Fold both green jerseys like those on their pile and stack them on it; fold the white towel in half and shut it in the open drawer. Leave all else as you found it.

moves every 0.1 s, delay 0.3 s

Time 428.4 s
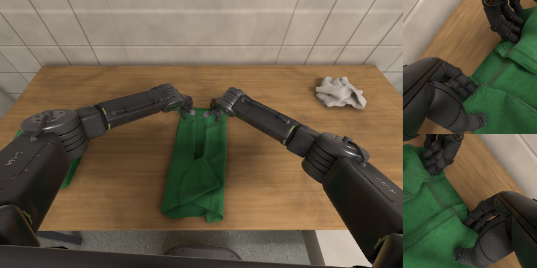C555 R517651380499600501477499597034t513517604i518563605m504565605r489565602l477566592e572593301 L488651383500600501468501405033t512483604i517438605m503436605r489435602l477434592e429584309 E503555

R502504496t502526493i500488497m500495498 L498504496t501486498i500506499m500504499r500505500l500505500
R502503496t503532488i499484496m500492498r500498500l500497500 L498503496t502474493i500512497m500507498r500505500
Rt503524490i499486496m500492498r500497500l500497500 L498503496t503467488i500517496m500510497
R501501497t502515494i499489497m500493499r500496500l500496500 Lt503473489i500515496m500510498r500504500l500503500
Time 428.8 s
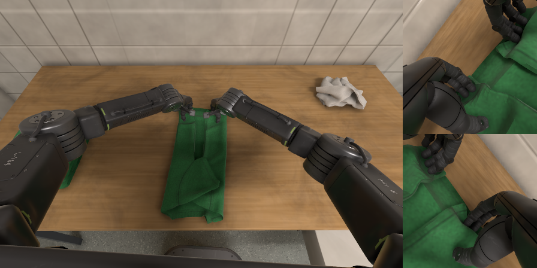C555 R517651379500600501477499597022t513526603i518558604m504563604r489560602l477562592e573594301 L488651382500600501468501405035t512484605i518438605m503437605r489440602l477439592e428585309 E503555

R501502496t501508497r500495500l500496500 L499502496t502485494m500508499r500504500l500504500
Rt501509496i500488497m500495499r500496500l500496500 L499502496t502487494i499512497m500507499r500505500l500505500
R502502496t501507497i500489497m500496499r500496500l500496500 L498502496t502488495r500505500l500505500
R502503496t501509497i500488497m500495500 L498503496m500506499r500504500l500504500
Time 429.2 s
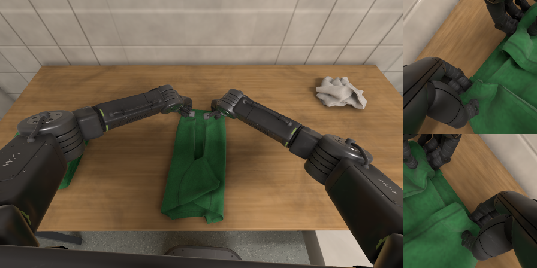C555 R517651378499600501477499597003t514540599i517555604m504556603r489556602l477558592e574594300 L488651381500600501468501405005t514463600i518446604m503445604r489444602l477442592e428585308 E503555

R501503496r500497500 L498503496t501490496i499512497r500504500l500503500
R501503496t502514494i500485496m500494499l500498500 L498503496t502486494i499514496m501506498l500503500
R502503496m500494498r500497500 L498503496m501506498
R502503496t502516491i499483494m500493497l500498500 L497503496t502482491i500516495m500508498r500503499l500502500
